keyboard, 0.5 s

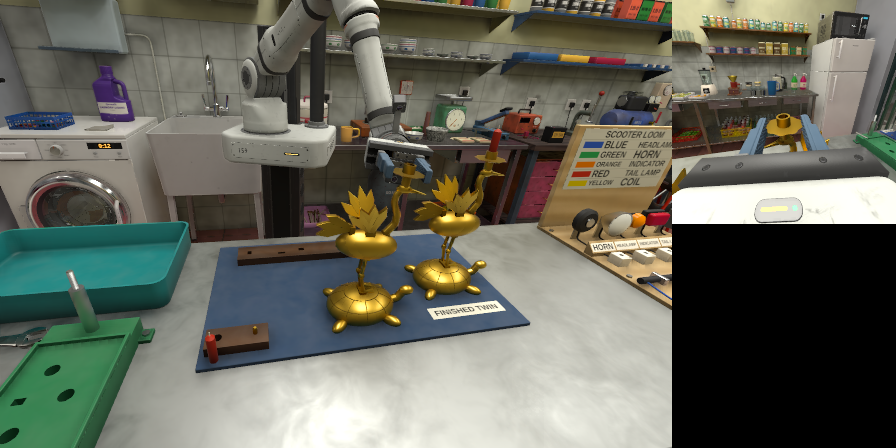R 116 142 463, -1 -2 -100, -100 -9 1, 47. Camera 408, 2 45 89, 100 -5 0

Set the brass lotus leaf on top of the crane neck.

> a6 r16 s1 k1 l4 x10
